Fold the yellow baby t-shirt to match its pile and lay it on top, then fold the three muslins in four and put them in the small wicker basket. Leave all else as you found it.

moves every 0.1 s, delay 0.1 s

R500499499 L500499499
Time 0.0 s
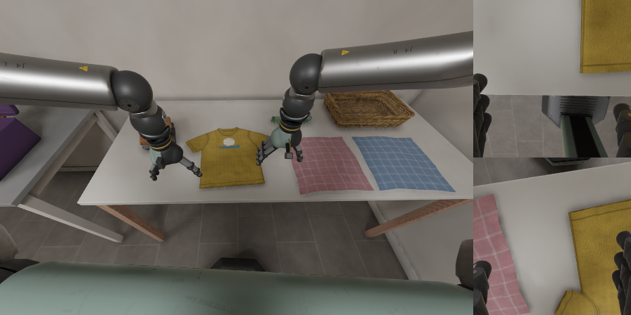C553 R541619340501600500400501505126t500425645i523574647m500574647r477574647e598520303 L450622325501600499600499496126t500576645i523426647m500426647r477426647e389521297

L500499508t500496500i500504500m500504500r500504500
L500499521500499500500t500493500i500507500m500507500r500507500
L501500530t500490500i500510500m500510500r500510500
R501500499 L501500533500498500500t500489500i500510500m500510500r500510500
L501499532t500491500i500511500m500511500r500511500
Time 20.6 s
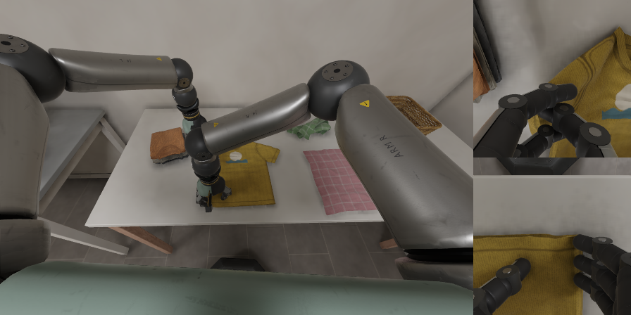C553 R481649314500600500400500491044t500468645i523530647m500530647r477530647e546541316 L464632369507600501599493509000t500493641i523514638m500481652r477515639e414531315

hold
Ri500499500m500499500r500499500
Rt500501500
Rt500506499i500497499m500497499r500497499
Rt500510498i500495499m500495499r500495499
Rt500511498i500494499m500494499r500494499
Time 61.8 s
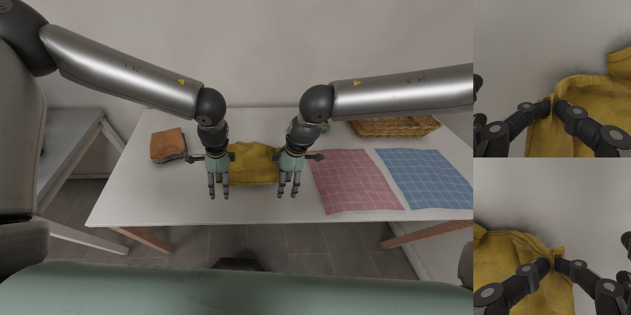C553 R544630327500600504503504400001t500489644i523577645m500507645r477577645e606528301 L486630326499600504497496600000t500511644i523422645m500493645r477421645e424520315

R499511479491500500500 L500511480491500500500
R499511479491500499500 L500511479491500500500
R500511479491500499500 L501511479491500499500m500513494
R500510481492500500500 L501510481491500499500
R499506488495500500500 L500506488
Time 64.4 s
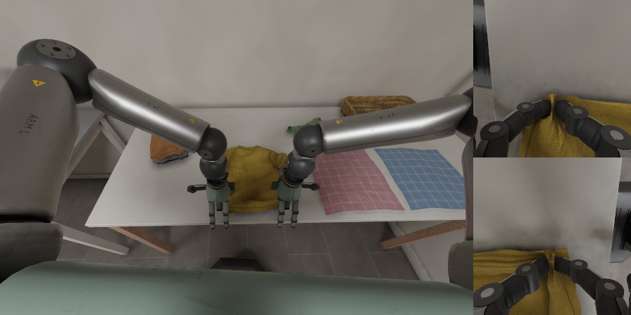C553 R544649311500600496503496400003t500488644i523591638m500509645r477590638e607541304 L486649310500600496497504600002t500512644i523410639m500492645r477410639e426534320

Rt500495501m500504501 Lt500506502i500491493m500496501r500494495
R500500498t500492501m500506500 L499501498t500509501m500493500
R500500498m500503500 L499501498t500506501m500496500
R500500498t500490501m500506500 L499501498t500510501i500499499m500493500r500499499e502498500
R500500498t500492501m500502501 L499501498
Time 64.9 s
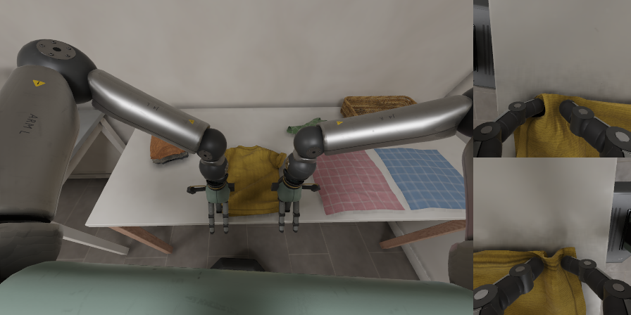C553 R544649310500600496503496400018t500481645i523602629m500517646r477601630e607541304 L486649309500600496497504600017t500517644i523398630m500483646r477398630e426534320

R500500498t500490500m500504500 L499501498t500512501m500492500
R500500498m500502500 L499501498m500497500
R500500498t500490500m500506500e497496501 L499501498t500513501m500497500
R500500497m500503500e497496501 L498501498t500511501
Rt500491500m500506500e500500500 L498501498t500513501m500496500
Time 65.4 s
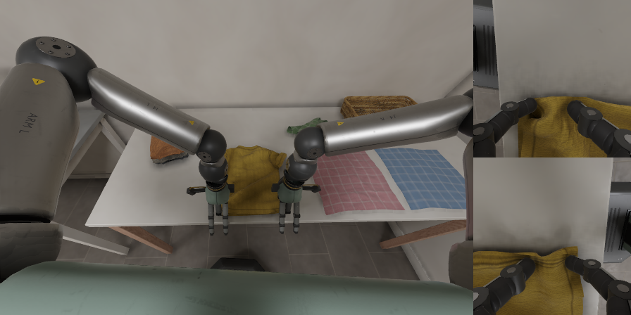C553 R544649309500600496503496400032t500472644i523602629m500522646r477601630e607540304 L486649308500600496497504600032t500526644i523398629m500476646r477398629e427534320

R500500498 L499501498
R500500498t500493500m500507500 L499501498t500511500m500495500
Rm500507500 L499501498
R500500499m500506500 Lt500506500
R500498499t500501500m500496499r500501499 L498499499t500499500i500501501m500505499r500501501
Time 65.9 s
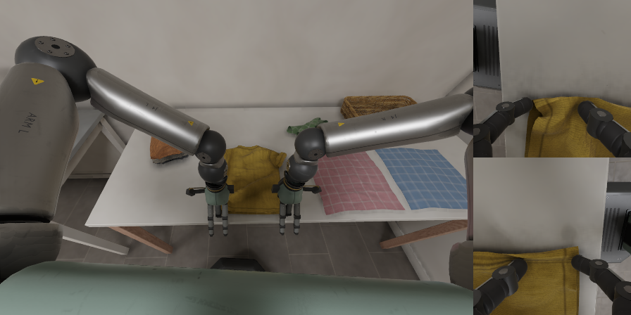C553 R544649309500600496503496400048t500464644i523602629m500529646r477601630e607540304 L486649307500600496497504600049t500538644i523398629m500471647r477398629e427533320

R502491499501500500500t500507500i500497503m500487498r500499501 L497492500501500500500t500491499i500505504m500512497r500505504
R504482500t500512499i500494505m500481496r500495504 L496483500t500497500i500499500m500499500r500499500
R504478499502500500500t500511498i500494505m500484496r500493506 L495478499501500500500t500496501
R504477499t500500501i500503498m500509502r500503497 L495477498501500500500t500497501
R505478500501500499500 L495477500502500501500r500499499
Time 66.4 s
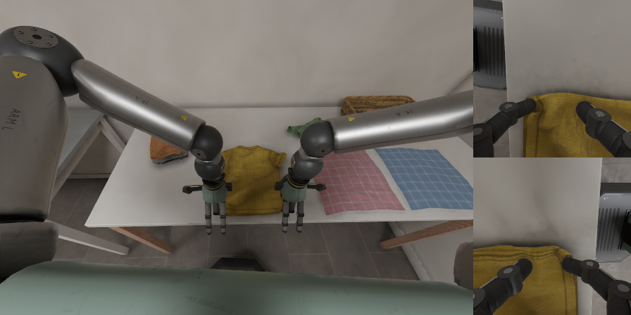C553 R546643308499600498503498400026t500472644i523598633m500515643r477597634e610536301 L484643307500600498497502600043t500535644i523399630m500474646r477398630e424529318

R504480500501500500500 L495480500
R502487500501500500500 L497487500501500500500
Rt500499500
hold
hold
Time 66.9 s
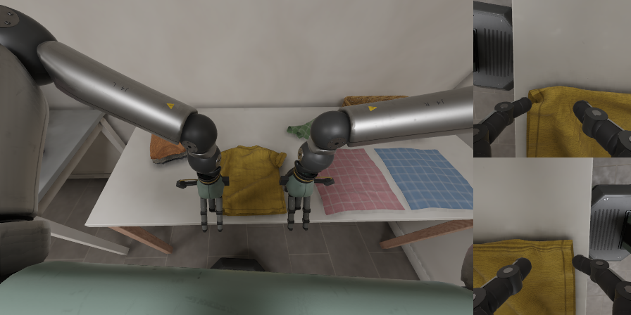C553 R548635309500600500503500400043t500469645i523602629m500529647r477602629e613531298 L482635307500600500497500600043t500532645i523397629m500471646r477398629e421523316

hold
hold
R503496508500493500500t500502500m500498500 L504496498500494500500t500496500m500503500
R506492518500486500500t500505499i500498501m500492498r500498502 L508493498500488500500t500495500m500504500
R508491523501484500500t500501500i500500499m500498500r500501500 L511492499500486500500t500495500m500504500e509496501
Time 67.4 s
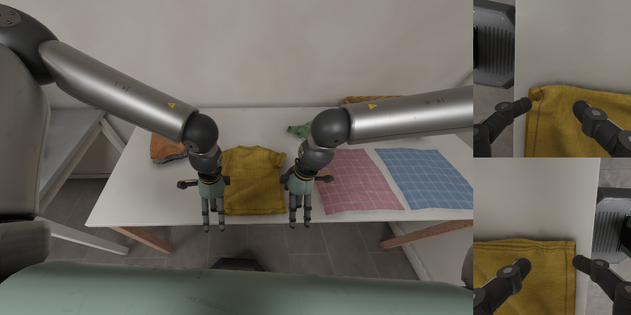C553 R549634312500600500510500400042t500469645i523602629m500529647r477602629e613531298 L484634307500600500491500600041t500530645i523397629m500472646r477398629e422523316

R508492523501484500500t500501500i500501499m500501500 L511492499500486500500t500495500m500504500e509494500
R507492521500484500500m500503501e497492499 L510492498500487500500t500497499i500501501m500505499r500501501
R506492521500485500500 L511492498500486499500t500499500i500500501m500501500r500499500
R503496522500486500500 L517497498500484499500
R501501522500488499500 L523503498500483499500t500497499i500501501m500504499r500501501
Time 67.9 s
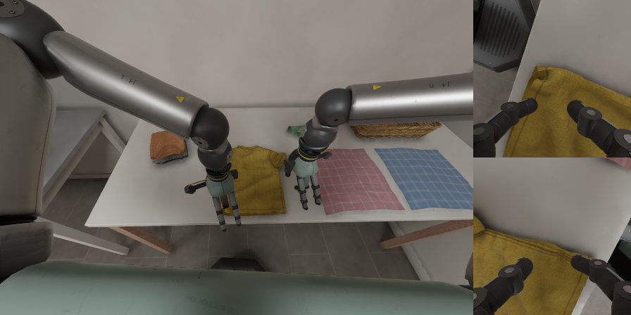C553 R553630324499600500539500408039t500471645i523603629m500528647r477602630e613527296 L490630307500600499464501593031t500525645i523397629m500477646r477397629e426521316

R500503523500489499500 L528505499500483500500t500499500i500501500m500500501r500501501
R500504522500489500500 L528505499500483500500t500498500m500502500
R499504521500489500500 L528504499500482499500t500494499i500500499m500507498r500501501
R499503521501490499500 L526504498500482499500t500500501i500497497m500501500r500499499
R499502521501489499500 L526504498500482499500i500498498m500499501e524508502
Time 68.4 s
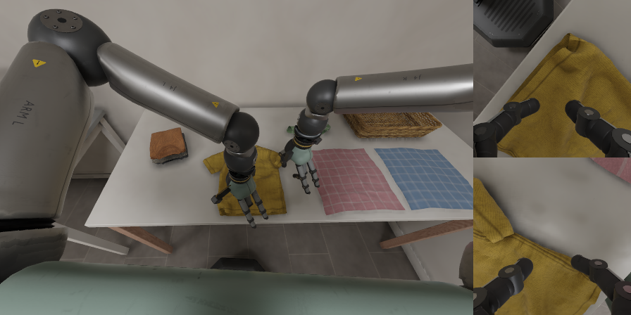C553 R552632337500600499557499418039t500471645i523603629m500528647r477602630e608528300 L505633307500600499436501576023t500522644i523403634m500481645r477399630e439525319

R499502521500489500500 L527505499500483499500t500502501i500495495e525507501
R499503521500490500500 L526505499500483499500t500501500r500498498
R499503522500489499500 L527505498500482499500m500499500
R499503521500489499500 L527505499500482499500
R499503522500489500500 L527504499500482499500
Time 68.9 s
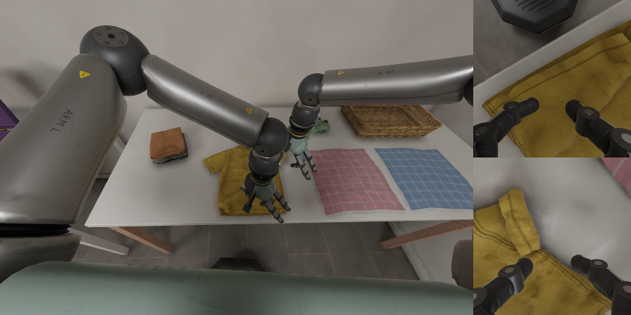C553 R552634349502600498573498432039t500471645i523603629m500528647r477602630e601528305 L520636306501600499414502551027t500523645i523402634m500479647r477399631e453530320

R499503522500489500500 L527504498500482499500
R499503522501489499500 L527504498500483499500
R499503521501489499500 L526504499500483499500
R499503521500489500500 L526504499500482499500
R499503522500489500500e483510509 L527505499500482499500
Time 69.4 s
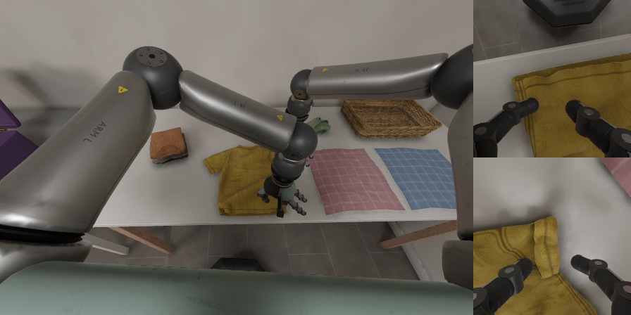C553 R553636361503600498586497449039t500471645i523603629m500528647r477602630e592530309 L535638306503600499402503519028t500523645i523402633m500478647r477399631e466536318

R500503520500490499500e482511509 L525505499500484499500
R499501511500494499500 L515502498501490499500
hold
hold
hold
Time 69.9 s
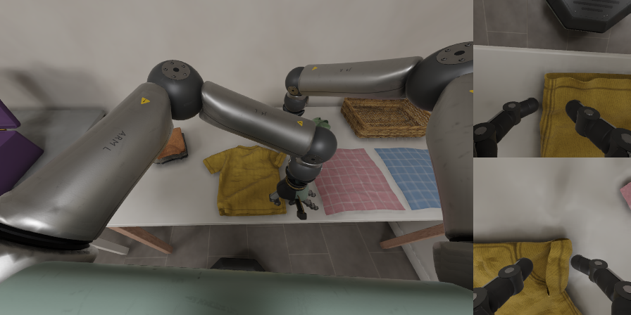C553 R552638368503600498591496459039t500471645i523603629m500528647r477602630e586533312 L544640306503600500400503500028t500523645i523402633m500478647r477399631e474541316

R500504495 L499503500
R500509490 L499507500
R499511487 L499508499
R498510488 L498508499
R498510492 L498508499
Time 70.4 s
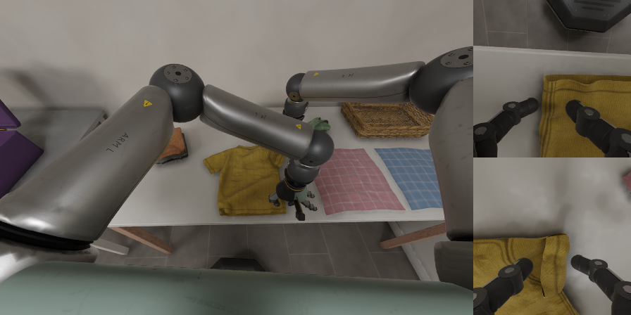C553 R552642364503600498591496459039t500471645i523603629m500528647r477602630e588534311 L544643306504600500400504500028t500523645i523402633m500478647r477399631e474542316

R499511496 L499508499
R499511499 L499508500e501502500
R499510500 L499507500
R499507499 L499505499
R500504498 L499503498
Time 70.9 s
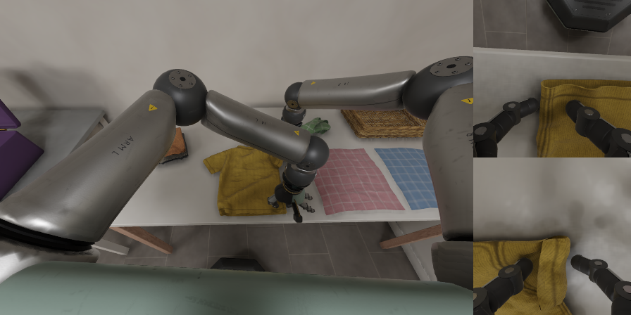C553 R552648363503600498591496459039t500471645i523603629m500528647r477602630e588538312 L544648306504600500400504500028t500523645i523402633m500478647r477399631e475544316

R500501499 L499502499
R499501499 L499502499
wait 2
Rt500501500m500498500r500501499
Rt500502499i500499501m500496499
Rt500506499i500495504m500491498r500498501
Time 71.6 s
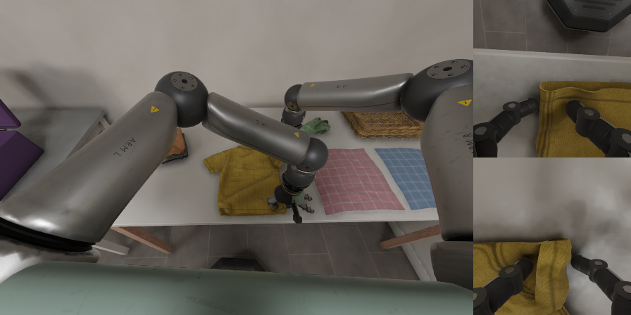C553 R552649363503600498591496459039t500471645i523603629m500527647r477602630e588539312 L544649306503600500400503500027t500523645i523402633m500478647r477399631e476545316

Rt500502500i500500501m500498500r500501499
Rm500498500
Rt500505499i500499501m500493498r500502498
Rt500510498i500494505m500486496r500498502 Lt500501501
Rm500486496r500494504
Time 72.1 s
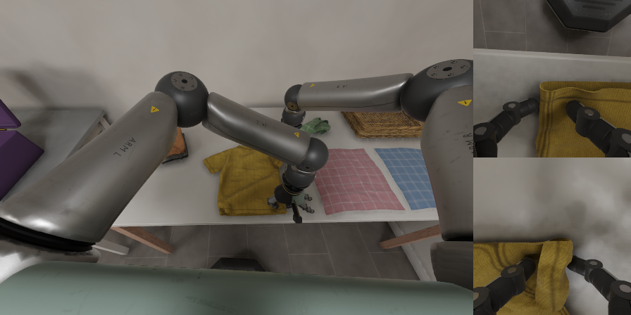C553 R552649363503600498591496459029t500474644i523601630m500521645r477599632e588539312 L544649306503600500400503500027t500523645i523402633m500478647r477399631e476545316

Rt500509498i500494505m500489497r500494505 Lt500499500m500502500r500498498
Rt500508498i500493505m500493498r500494504 Lt500497499m500505499r500499499
Ri500493505m500495499r500493504 Lt500493498i500498498m500511497r500501501
Ri500493504m500497500r500494504 Lt500489497i500501501m500516495r500504503
Rt500504500i500493504m500497500r500493504 Lt500490497i500504503m500514495r500507505
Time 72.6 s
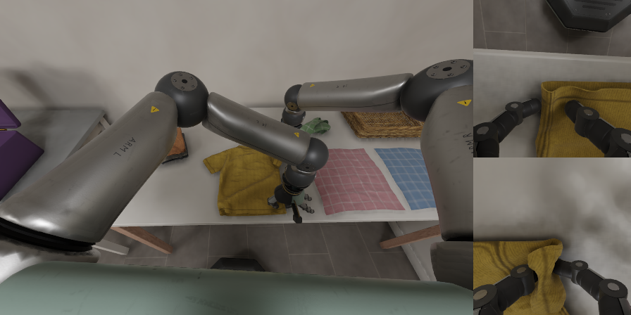C553 R552649363503600498591496459002t500486642i523592638m500506641r477590639e588539312 L544649306503600500400503500021t500521644i523403634m500483646r477400632e476545316

Rt500504500i500493504m500497500r500493504 Lt500491498i500505504m500510497r500507505
Ri500493504m500496499r500495502 Lt500493498i500505504m500506498r500507505
Rt500506499i500493503m500494499r500496502 Lt500494499i500505503m500505499r500507504
Rr500497501 Li500503502m500506498r500507504
Rt500505499i500496502m500495499r500496502 Lt500494498i500503502r500507504
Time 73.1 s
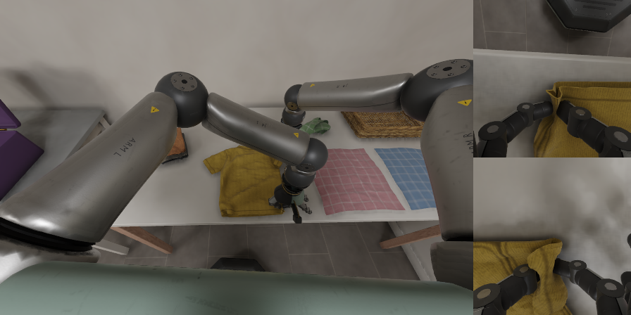C553 R552649363503600498591496459000t500488643i523581644m500505643r477581643e588539312 L544649306504600500400504500001t500513642i523409639m500494642r477410639e476545316

Rt500504499m500497499 Lt500494498i500504503m500506498r500507504
Rt500502500i500500501m500499501r500499500 Lt500495499i500503502m500504499r500507504
Rt500501500i500504498m500501501r500503498 Lt500496499i500501500m500503499r500506503
Ri500508496m500500501r500508496 Li500498499
Rt500505498m500494497 L499499499t500493497m500508497
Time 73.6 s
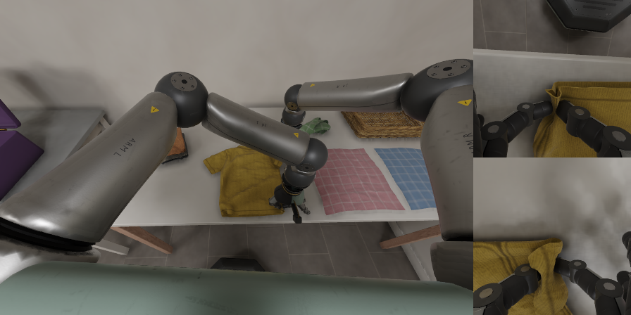C553 R552649363503600498591496459001t500488644i523579645m500506644r477578645e588539312 L544649306504600500400504500001t500512643i523415642m500494643r477420644e476545316

R500498499t500508497i500502499m500489495r500502499 L499498499
Rt500508497i500497501r500497502 Lt500492497
R499497499r500495502 L499498499m500509497
R497490499500496499500i500496502r500495502 L498495499500500498500r500501500
R494482499500491497500i500497502m500489495 L496491500500500496500
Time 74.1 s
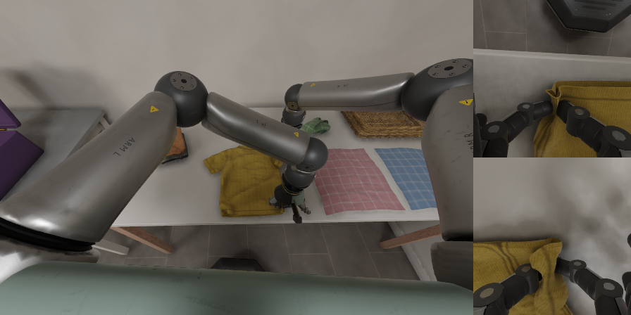C553 R553648363503600498591496459000t500489643i523582643m500506644r477582643e588538312 L544648306504600500400504500001t500512643i523413641m500494643r477422645e475545316

R491479499500489496500i500497502r500498501 L494489500500500494500i500499499
R487479498500489496500 L493489499500500494500t500491497m500509496
R484481498500490496500 L491491499500500495500
R481482499500489496500 L490491499500500495500
R479484499500489496500 L489492499500500495500m500510496
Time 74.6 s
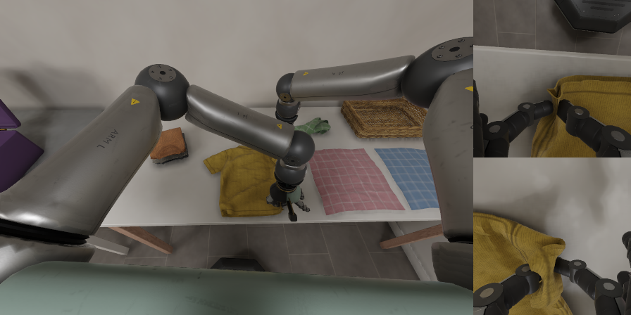C553 R548638363510600499597490477000t500489643i523578645m500506644r477578645e582531313 L541644306513599500401513500001t500512644i523415643m500494644r477423645e466543319

R476486499500489496500 L487493499500500495500
R474490498500490496500 L486494500500500494500t500491496
R473493498500490496500 L485495499499500494500
R473496498500489496500 L485497499499500495500
R474499499500489496500 L486498499500500495500
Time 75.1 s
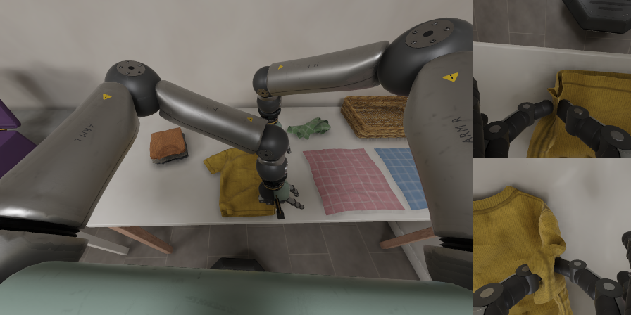C553 R535632363517599502599483497000t500489643i523578645m500506644r477578645e569526314 L535640306523597500403523500001t500512644i523416643m500494644r477423645e451543322

R475502499500489496500 L486500500500500495500
R476505498500489496500 L487501499500500495500e475502500
R478509498500490497500 L488503499500500495500
R481511499501490497500 L490504499500500495500
R484514499501489496500 L492505499500500494500
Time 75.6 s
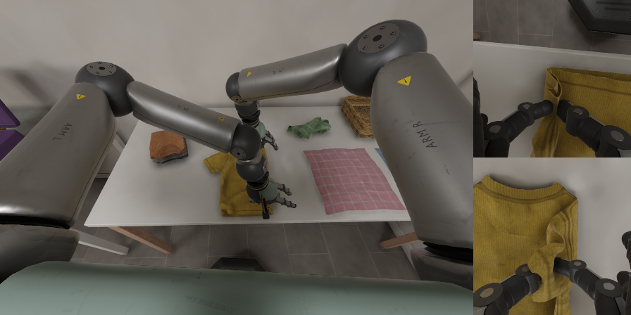C553 R522633363523597506596476517000t500489643i523578645m500506644r477578645e554528314 L528640306532595499405532500001t500512644i523416643m500494644r477423645e438544322

R487516498500489496500 L493507499500500495500
R491518498500490497500e486519503 L495508499500500495500
R496517499501490497500e491518503 L497508499500500495500
R499511499
R500503499500498499500 L500501499
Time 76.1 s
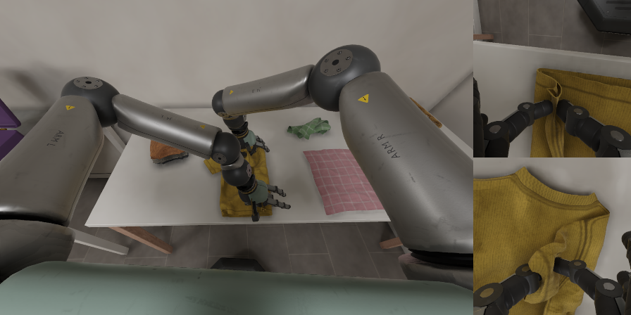C553 R516643363528595511589470535000t500489643i523578645m500506644r477578645e545535315 L525644306542591499409542499001t500512644i523416643m500494644r477423645e428551321

hold
hold
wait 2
R501499499 L501500499
L502500499
hold
